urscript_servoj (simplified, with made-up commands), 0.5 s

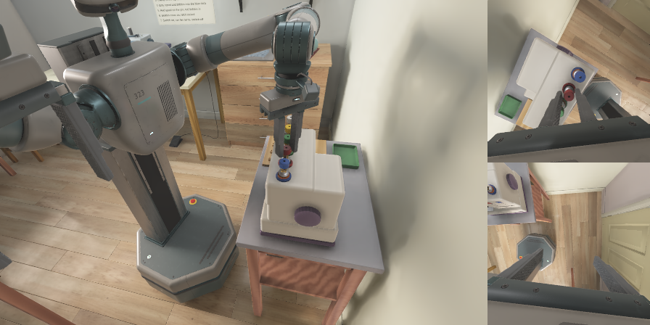R joints -2 123 30 107 -50 102 -149, 405 -447 472, 0 0 -100, 0 -100 0, 128. L joints 106 13 -88 92 -74 95 -140, 572 -24 299, 0 0 -100, -64 -77 0, 32. Torso joints 624. Base. Camera 710 -507 693, -37 66 -66, 90 43 -7
right: servoj([-0.0431, 2.1411, 0.5216, 1.8699, -0.8750, 1.7776, -2.5985])
right: rq_move(0)
left: servoj([1.8580, 0.2224, -1.5357, 1.5973, -1.2883, 1.6573, -2.4377])
left: rq_move(190)
set_torso([0.624])
set_base([0.000, 0.000, 0.0000])

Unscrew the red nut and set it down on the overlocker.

left: servoj([1.8503, 0.2229, -1.5264, 1.6000, -1.2951, 1.6628, -2.5700])
set_base([0.000, 0.000, 0.0002])
